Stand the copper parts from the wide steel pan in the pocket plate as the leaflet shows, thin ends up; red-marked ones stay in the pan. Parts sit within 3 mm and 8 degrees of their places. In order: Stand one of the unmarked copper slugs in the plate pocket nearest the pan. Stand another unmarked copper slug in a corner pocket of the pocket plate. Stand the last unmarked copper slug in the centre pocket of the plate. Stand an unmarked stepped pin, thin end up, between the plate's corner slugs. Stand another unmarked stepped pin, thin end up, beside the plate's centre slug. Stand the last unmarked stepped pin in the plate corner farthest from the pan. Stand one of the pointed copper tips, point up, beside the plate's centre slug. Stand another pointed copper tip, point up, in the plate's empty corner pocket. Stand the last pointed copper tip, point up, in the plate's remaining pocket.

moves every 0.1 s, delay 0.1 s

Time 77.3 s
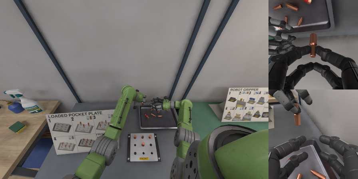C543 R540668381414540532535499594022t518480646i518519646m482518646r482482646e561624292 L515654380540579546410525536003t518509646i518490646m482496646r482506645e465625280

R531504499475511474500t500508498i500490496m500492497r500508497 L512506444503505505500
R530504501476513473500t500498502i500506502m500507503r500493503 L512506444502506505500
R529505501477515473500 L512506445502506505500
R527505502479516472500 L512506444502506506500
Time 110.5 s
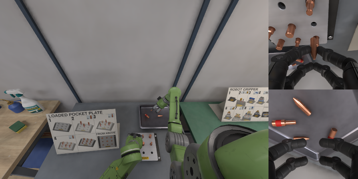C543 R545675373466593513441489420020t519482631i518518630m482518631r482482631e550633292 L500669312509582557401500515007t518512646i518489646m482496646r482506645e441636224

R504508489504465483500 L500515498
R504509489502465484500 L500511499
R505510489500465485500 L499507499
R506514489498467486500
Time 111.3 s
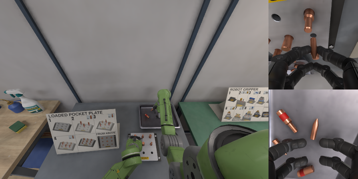C543 R550686366499600500526500403020t519482631i518518630m482518631r482482631e545637290 L500677311509582557401500515007t518512646i518489646m482496646r482506645e440638223

hold
hold
hold
R499502499e500495500 L501501499500500501500e501493501
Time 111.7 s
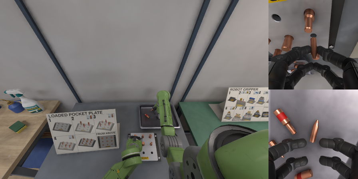C543 R550688366500600500527500404020t519482631i518518630m482518631r482482631e545637289 L500677311509582557401500515007t518512646i518489646m482496646r482506645e440638223

R498505499 L501502499500500503500e502493503
R498507499500500500500 L501502499500500504500e503496504
R497509498 L501503498500500503500e503501503
R498508499e499501499 L501502498500500502500e502502502
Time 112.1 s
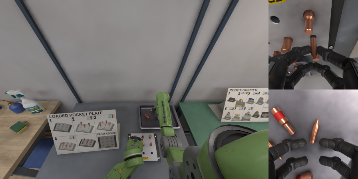C543 R549692366500600500527500404020t519482631i518518630m482518631r482482631e544638289 L501679311505582556401496515007t518512646i518489646m482496646r482506645e441638224

R499509499e500501499 L500503498
R499507499e500502500 L499503499
R500506498t500503500i500498500m500497500r500503500 L499504499
R500503498t500505500i500495500m500495500r500505500 L499504499
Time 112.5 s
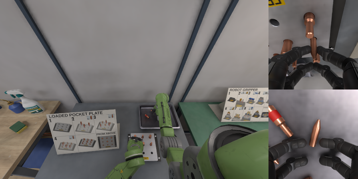C543 R549695366500600500527500404020t519482631i518518630m482518631r482482631e544638289 L501680311504582556401495515007t518512646i518489646m482496646r482506645e441638224

R500502499m500495500r500505500 L500504499
Rt500504500i500495500m500495500r500505500 L500505499
R499501499t500503500i500495500m500495500r500505500 L500505499
Rt500498500i500501500m500495500r500505500 L500504499
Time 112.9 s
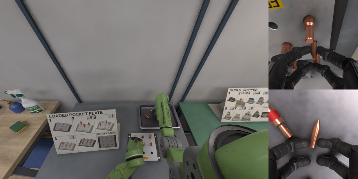C543 R549696366500600500527500404010t519487631i518513631m482512631r482488631e544639289 L501683311504582556401495515007t518512646i518489646m482496646r482506645e441639225

Ri500501500m500495500r500505500 L500502499
Rm500495500r500505500 L500501499
Rt500501499i500498499m500499499r500501499
Rt500506498i500493497m500495497r500505497
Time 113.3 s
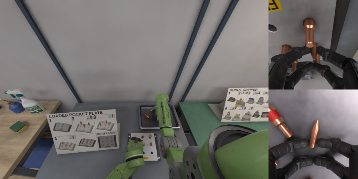C543 R549696366500600500527500404012t519485630i518513630m482507630r482493631e544639289 L501684311504582556401495515007t518512646i518489646m482496646r482506645e441639224

Rt500509496i500488494m500491494r500509494
Rt500508496i500488494m500489493r500511493
Rt500508496i500488494
Rr500511494 Lt500490496i500514494m500514493r500487494
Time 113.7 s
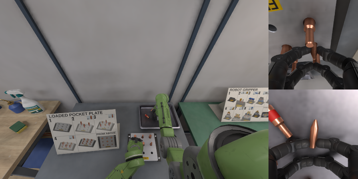C543 R549696366500600500527500404007t519488629i518511629m482506629r482494629e544639289 L501683311504582556401495515007t518512646i518489646m482496646r482506645e441639224

R500496499 L500500499t500496499i500505498m500505498r500495498
R500492499 L500501499t500501500i500499500m500499500r500501500
R500483499500502500500 Lt500501500i500499500m500499500r500501500
R500477499500505501500 Lt500502500i500498500m500498500r500501500
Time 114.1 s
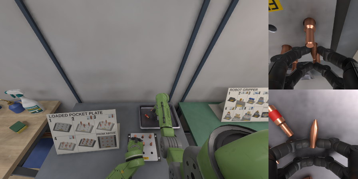C543 R549694365500600500527500404006t519488630i518511630m482506629r482494629e544638289 L501684311504583556401495515010t518514647i518488646m482494646r482508646e441639224

R499473502501515506500 Lt500502500i500498500m500498500r500502500
R498474505502527510500 Lt500506500i500494500m500493500r500507500
R498478506501533512500 Li500492500m500489500r500509500
R498482506500535513500 L499499499t500502500r500508500
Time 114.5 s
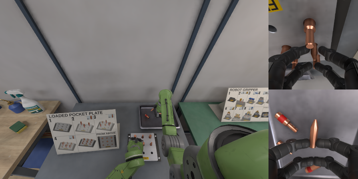C543 R548684367491600503500503400006t519488630i518511630m482506629r482494629e546635289 L501684311504583556401495515017t518518647i518485646m482490646r482512646e441639224

R498485507498535514500 L499495499i500495500
R498486507497534514500 L500491499i500498500
R498487507496533515500 L500485499i500501500
R497488507495533515500 L500480501i500502500m500499500
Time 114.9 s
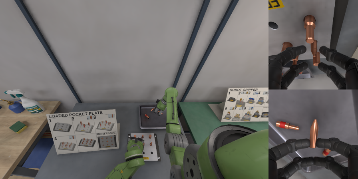C543 R547678370475596509453496412006t519488630i518511630m482506629r482494629e548631290 L501682311504582556401495515024t518519647i518479646m482482646r482518646e441639224

R497489507493533516500 L501474507
R497490507491532516500 L502471515500501499500
R498491507490532517500e507497503 L504473523500502498500e508496507
R497492507489531517500 L505477529499502497500e518494519
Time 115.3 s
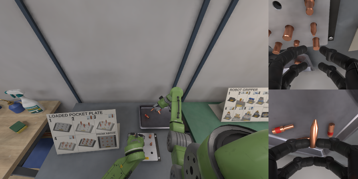C543 R545674374459590515422473444006t519488630i518511630m482506629r482494629e551628291 L502671315506582556401496516022t518519647i518481646m482481647r482518646e444637227

R496494506488530518500 L506481532499502496500e519496523
R496496506487529518500 L506482533499503495500
R496497505486528518500 L505484533499503495500
R495496505485527519500 L504484533499503495500
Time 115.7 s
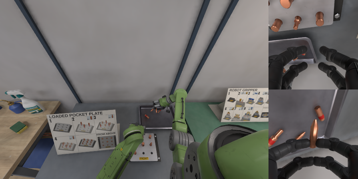C543 R544673377445581520417446487006t519488630i518511630m482506629r482494629e554627291 L505665329513583554402502520022t518519647i518481646m482481647r482518646e451636235

R494497504483527519500 L505483533500503495500
R494499504482526520500 L505484533500504495500
R493500503481524520500 L505484534499504495500
R493500503480523521500 L505484534499503495500
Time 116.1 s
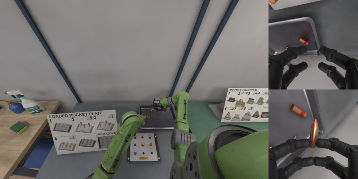C543 R541672379432569525438428531006t519488630i518511629m482506629r482494629e556626291 L507658343521583552403509525022t518519647i518481646m482481647r482518646e457634246

R492500503479522521500 L505484534500503494500
R491500502478521521500 L505484533500503494500
R490500501478519521500 L505484533499504495500
R490500501477518521500 L506484533499504495500
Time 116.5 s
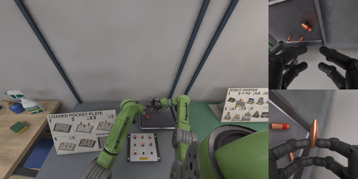C543 R537672381422555529476430568006t519488630i518511629m482506629r482494629e557625292 L510652357530582550406517529022t518519647i518481646m482481647r482518646e461629259

R489500501476517522500 L505484533500503494500
R488500501475516522500 L505485533500503495500
R486499501475514523500 L506488533500503496500
R484498501475513523500 L507491532500502496500
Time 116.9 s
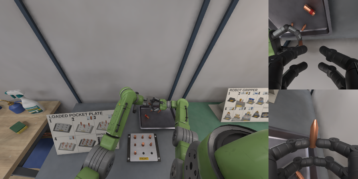C543 R533672382414540532513457589006t519488630i518511629m482506629r482494629e558624293 L513646372537580547409523533022t518519647i518481646m482481647r482518646e463622272

R480497504478510519500 L508498526
R477496505483507515500e494504506 L508504519500500499500e504492512
R479495505491503508500 L507508511
R485496503497501503500 L504508505
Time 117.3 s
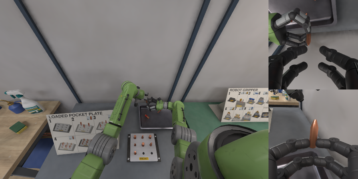C543 R524670384410526534532490594006t519488630i518511629m482506629r482494629e557624295 L517646382540579546410526534022t518519647i518481646m482481647r482518646e465615282

R492497501 L502504501
R497499499
hold
L500499499
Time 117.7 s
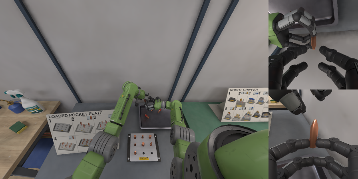C543 R522669385410526534533491594006t519488630i518511629m482506629r482494629e556624296 L518647383540579546410526534022t518519647i518481646m482481647r482518646e466614283

Re499505498
hold
R499499498
L499499499
